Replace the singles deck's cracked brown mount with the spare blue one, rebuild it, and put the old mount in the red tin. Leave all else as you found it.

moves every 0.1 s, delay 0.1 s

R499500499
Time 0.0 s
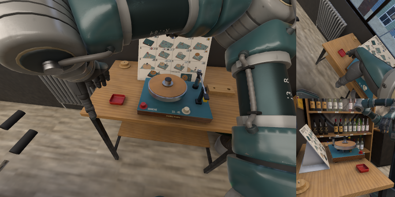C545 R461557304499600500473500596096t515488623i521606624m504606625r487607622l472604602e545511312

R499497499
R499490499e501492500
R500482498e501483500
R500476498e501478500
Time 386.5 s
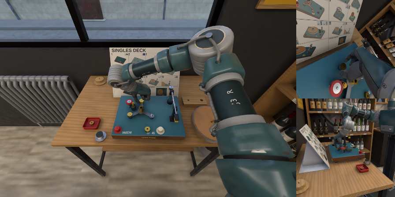C545 R490614358500600500578500562018t515523624i515570625m507543574r490540565l479539559e544532321

R500499499500449500500
R500500498500449500500
R499500499499448500500e552511490
R499500500499448501500
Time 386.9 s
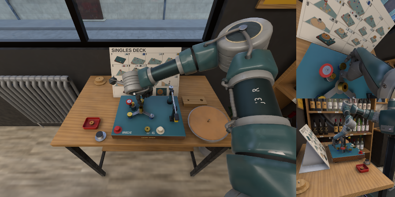C545 R489614358501600500513500599018t515523624i515570625m507543574r490540566l479539559e562531318

R500500500500451501500
R500499500501468501500
hold
R499500500
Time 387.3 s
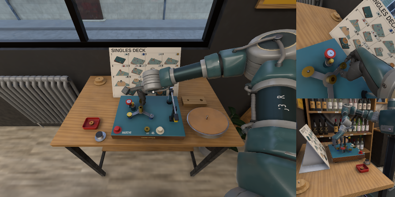C545 R489614358500600501457500590018t515523624i515570625m507543574r490540566l479539559e573533314

hold
hold
Rt500503500i500497500
R500499499500500500500t500504500i500495500
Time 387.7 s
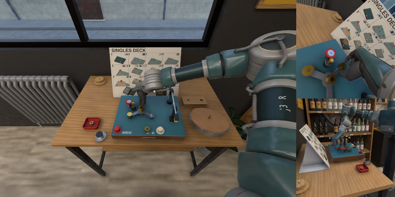C545 R489614358500600500457500590018t515523624i515570625m507543574r490540566l479539559e574533314

Rt500504500i500495500
Rt500504500i500495500
R499500499t500503500
Rt500501500i500497499
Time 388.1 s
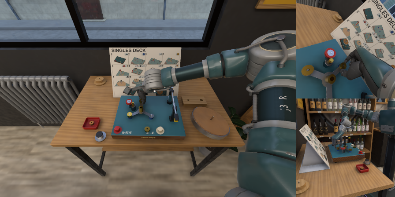C545 R489614359500600500457500590011t515528624i515566626m507543574r490540566l479539559e574533314

Rt500506499i501493498m500500498r500500498l500500499
Rt501509497i502490497m500500497r500500497l501500497
R499500498500505500500m500500497
R499500498500524500500t501510497i501489497m500500497r500500497l501501497
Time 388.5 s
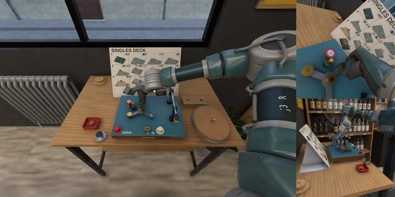C545 R489614359500600500458500591010t515529624i515564625m507543572r490540563l479539557e573534314

R499499498500542500500i501489497m500500497r500500497e469497512
R499499498500551499500t502511498i502488497m500500497l500500498
R499499499500554499500t502512497i502487496m500500497r500500497l500500498
R499499498501554499500t503514496i502487496m500500497l500500498
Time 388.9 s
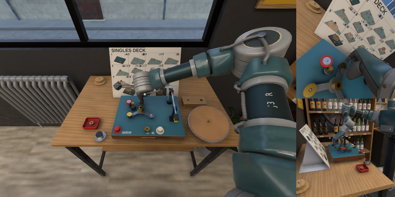C545 R489614358500600499517501599009t514529624i516563625m507543569r491540560l479540555e558533320

R499499498501553499500m500500497r500501497l500501498
R499499499501553499500m500500497l500501498e457508508
R499498499501554499500
R498498499501554499500m500501498r499501499l500501499
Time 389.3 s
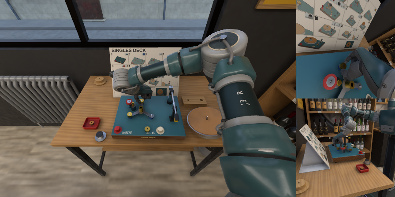C545 R490615358500600500581500558009t514529624i516563625m507543565r491541557l479541552e541537323

R499499499500554500500e470515503
R499499500500554500500e472509500
R499498500501554500500t505514497m500501499r500501499
R499498500501554500500
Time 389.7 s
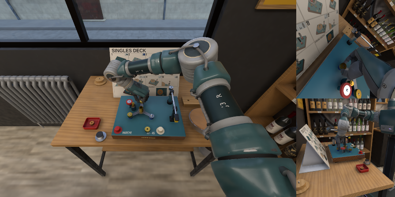C545 R489615358500600500599500483010t513529624i515563625m507544563r490542557l478542551e531542324

R499499500501553500500
R500499500500553500500
R500499500500554500500
R500499500501554500500
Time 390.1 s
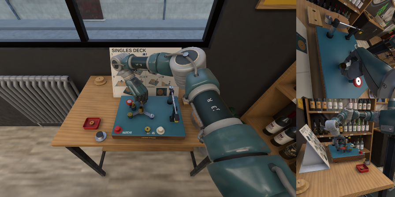C545 R489615358500600500558500419010t514529624i515563625m507545563r490542556l478542551e531549324

R501500500501554500500e522505503
R501500500501554500500
R501499500500549500500
R501499499500530501500
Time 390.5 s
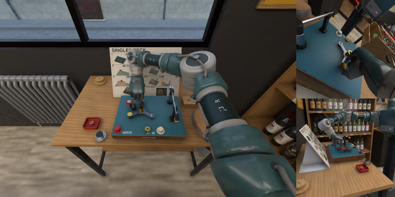C545 R489614358501600500485500401010t514529624i515563625m507545563r490542556l478542551e543550325

R501500499500511501500
R501500499500503500500
Rt506514496r500501500
hold
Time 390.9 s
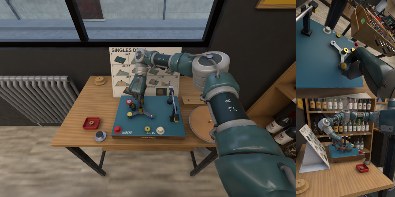C545 R488614358500600500467500406010t514529624i515564625m507545563r490542556l478542551e546550324

hold
R500499498
hold
hold
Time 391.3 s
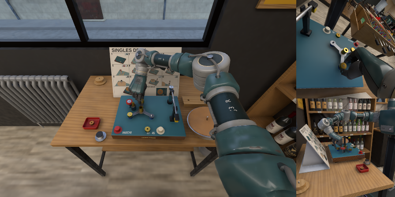C545 R488614358500600500467500406010t515529624i515564625m507545563r490543556l478542551e546550324

hold
R501500498500495500500t503510498i501491498
R502500498500487500500t501503499i500497499
R502499498500471500500t500499500i500501500
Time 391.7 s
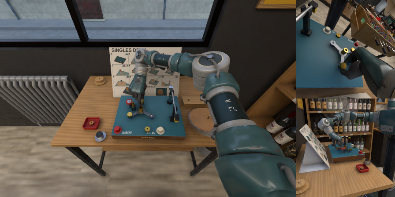C545 R488614358500600500472499404011t515529624i515564625m507545562r490543556l478542551e544550324

R502499498500457500500t500499500i500501500
R500499499500450500500t500498500i500501500
R499499499500448499500t500498500i500502500
R499499498500448499500t500496500i500503500
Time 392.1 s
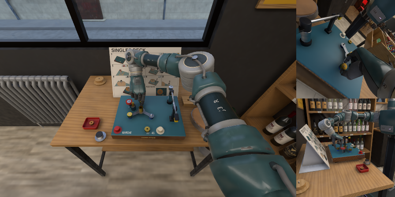C545 R489614358499600500533500406014t515526624i515566625m507545563r490543556l478542551e532549324

R499499498500448499500t500497500m500499502r500499502l500499501
R500499499500448500500i500502500m500499506r500497503e495484498
R500498499500448500500m500498507r500497504l501498505
R501498499500448499500i500501500m499499507r500499506l500500504
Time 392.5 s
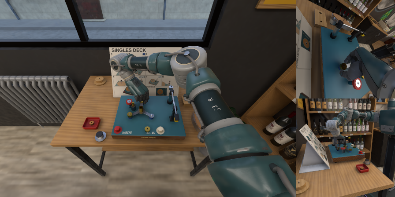C545 R489614358499600500590501455018t515524624i515569625m507544567r490541558l478541552e530543324

R500499499500448499500m499500505r500500505l500499503
R500500499499449500500r500500504l500500502
R500500498499449500500m500500502
R500499499500449500500m500500502r500500502l500500502e527482495
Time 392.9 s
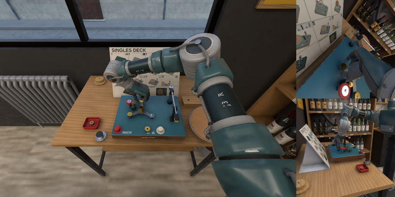C545 R490614358500600499595500530018t515523624i515570625m506543572r490540564l478540557e539536323

R499499499500449500500
R499499499500449500500
R500500499499448500500l501500501
R500500499499448501500
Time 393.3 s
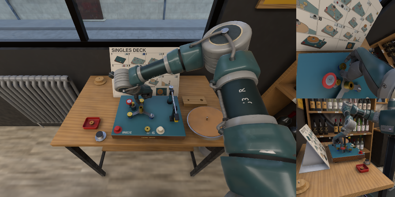C545 R490614358500600500548500588018t515523624i515570625m506543574r490540566l478540558e554530320

R499500499499449501500e549507489
R499500499500449501500e548514488
R499500500500452501500
R500500500500470501500
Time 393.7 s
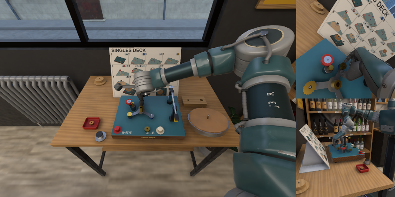C545 R489614358501600500474501596018t515523624i515570625m506543574r490540566l479540559e572534315

hold
R499499500500499501500
hold
hold
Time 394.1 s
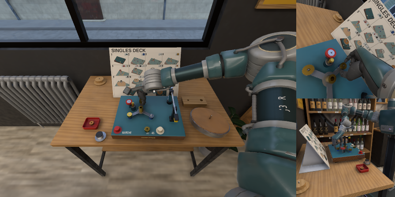C545 R489614358500600500457500590018t515523624i515570625m506543574r490540566l479540559e574534314

R500500499
Rt500503500i500496500
Rt500505500i500495500
Rt500505500i500495500
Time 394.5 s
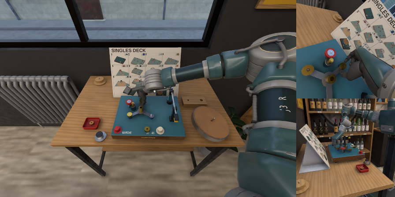C545 R489614358500600500457500590016t515525624i515568626m506543574r490540566l479540559e574534314

Rt500505500i500496500
Rt500503499i500496499
Rt500508498i501491498m500500498r500500498l500500499
Rt501513496i502486496m500500497r500500497l500500497
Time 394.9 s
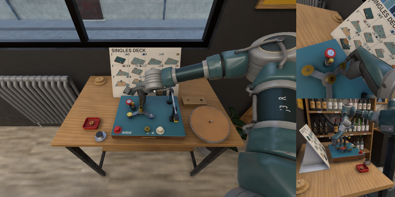C545 R489614358500600500457500590011t515528624i515565626m506543574r490540566l479540559e574534314

Rt501513496m500500497
R499499498500505500500t501514496i502486495m500500497r500500497l501500498
R500499498500524499500m500500497r500500497l501501498
R500499498500543499500m500500497l501501498
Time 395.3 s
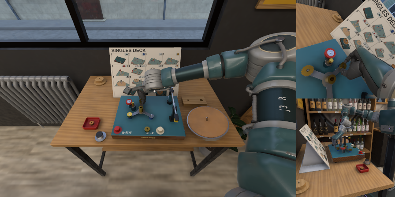C545 R489614358499600499464500593009t515530624i515564625m506543570r490540562l479540556e572534315

R499499499501551499500m500500497r500500497l500500498e458499515
R499499499501553500500i502486496m500500497l500500498
R500498499501553499500m500500497r500501497l500500498
R500498499501553499500e454505510
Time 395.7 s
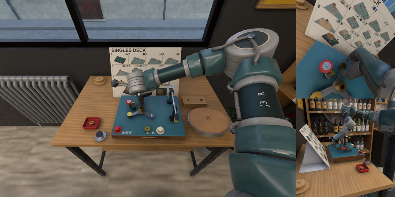C545 R489614358499600500536501593009t514529624i515564625m506543566r491540559l479540553e554535321

R499499499500553499500m500501498l500501498
R499499499500554499500m500501498r499501498
R500499499500554499500
R500499499501553500500e466507502
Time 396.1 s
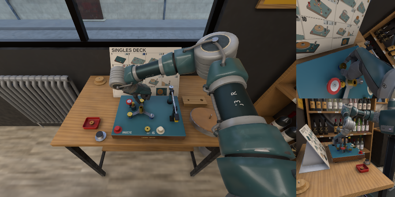C545 R489614358500600500592500540010t514529624i515563625m506544563r490541557l479541551e539540324

R500498499501553500500t504515496m500501499r500502499
R499498499501553500500
R499499500500553500500
R500499500500554500500
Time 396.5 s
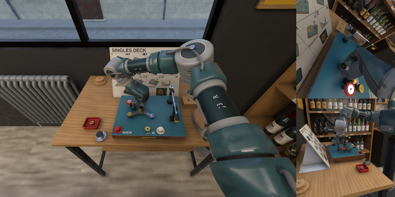C545 R489615357500600500593500464010t514529624i515563625m506545562r490543556l479541551e530545324

R500499500501554500500
R500499500501553500500e506510500
R500499500501553501500
R500499500501554501500
